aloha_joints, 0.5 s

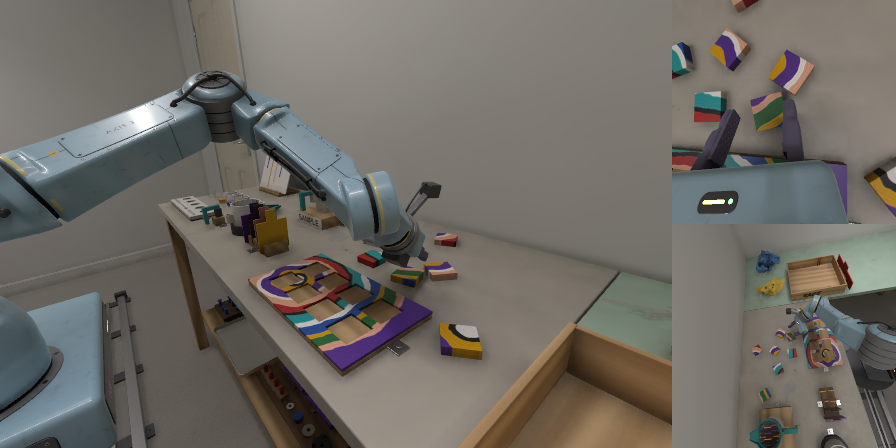R joints -17 67 -64 106 101 84 43, 666 -176 66, 75 13 -65, 17 -99 0, 53. Torso joints 484. Camera 252 -495 302, 56 77 -32, 79 -60 -6
[-0.293, 1.167, -1.126, 1.854, 1.771, 1.462, 0.755, 0.74, 0.484]

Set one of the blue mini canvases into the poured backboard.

[-0.252, 1.166, -1.092, 1.826, 1.719, 1.517, 0.668, 0.74, 0.484]
